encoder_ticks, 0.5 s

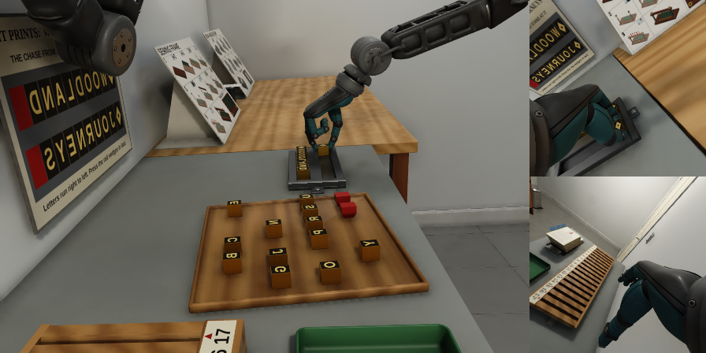R joints 17 20 6 118 21 -97 4, 531 -331 1217, 0 0 -100, 100 0 0, 96, tips 15 -12 123, 21 106 124, 4 106 125, -13 107 122. L joints -31 42 -76 118 -15 -36 -9, -92 13 912, -1 0 -100, 2 100 0, 9, tips 16 -30 124, 15 -62 126, 7 -45 63, -10 -43 56. Torso joints 677. Camera 894 -45 1213, -93 -8 -35, -5 100 -8
2236,2271,2114,3387,2282,939,2095,96,15,-12,123,21,106,124,4,106,125,-13,107,122,1699,2525,1186,3389,1872,1641,1944,9,16,-30,124,15,-62,126,7,-45,63,-10,-43,56,677

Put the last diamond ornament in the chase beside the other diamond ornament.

2236,2271,2114,3387,2282,939,2095,96,15,-12,123,21,106,124,4,106,125,-13,107,122,1697,2527,1185,3396,1870,1635,1944,16,16,-22,124,15,-70,125,7,-45,64,-10,-43,57,676
